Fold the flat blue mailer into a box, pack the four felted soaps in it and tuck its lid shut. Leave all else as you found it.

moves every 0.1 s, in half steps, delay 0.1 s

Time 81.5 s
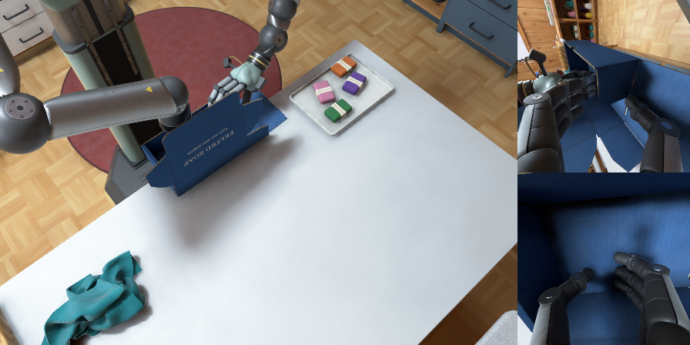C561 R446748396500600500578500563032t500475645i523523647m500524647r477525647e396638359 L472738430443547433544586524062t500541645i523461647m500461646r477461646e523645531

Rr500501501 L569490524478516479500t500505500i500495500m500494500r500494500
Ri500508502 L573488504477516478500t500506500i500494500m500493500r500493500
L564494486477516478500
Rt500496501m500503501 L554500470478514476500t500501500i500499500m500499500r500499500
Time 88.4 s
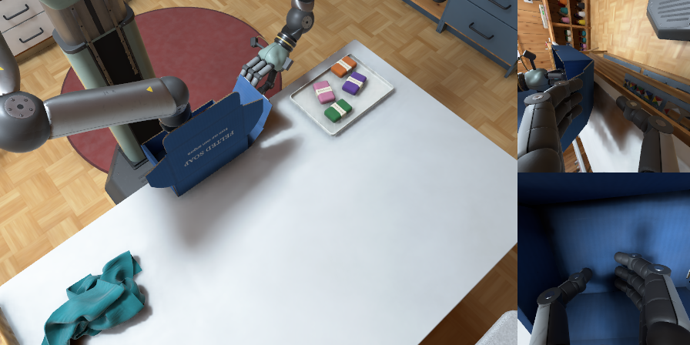C561 R446748396500600500578500562033t500474645i523524647m500525647r477524646e396638359 L486743449441553438541585533050t500529644i523462647m500461647r477460647e522637540

L467484467499506507500t500508501i500497500m500498500r500498500
L469486471499506507500t500503500i500499500m500499500r500501500
L471488473499506507500i500496500r500499500
Ri500496500 L469488474499504507500t500499500i500499501m500501500r500502500e511516449
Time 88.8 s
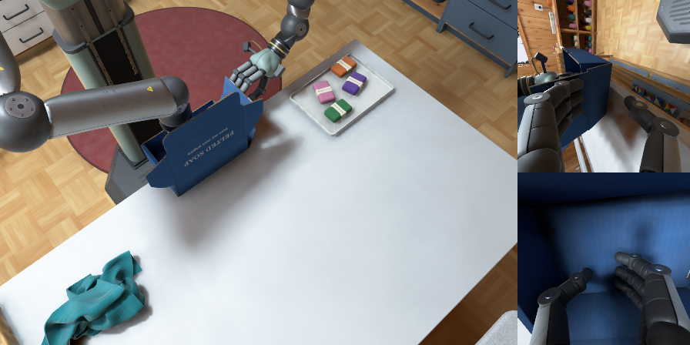C561 R446748396500600500578500562032t500474645i523525647m500524647r477524646e396638359 L479738441436549440538587531064t500542645i523462646m500460647r477460647e523640535

L468490476498504506500
L468490476498506506500t500497500i500502500m500503500r500503500
L470492477499506504500m500501500r500501500
Rt500504500 L471492478502504501500t500492499i500503500m500504500r500504500
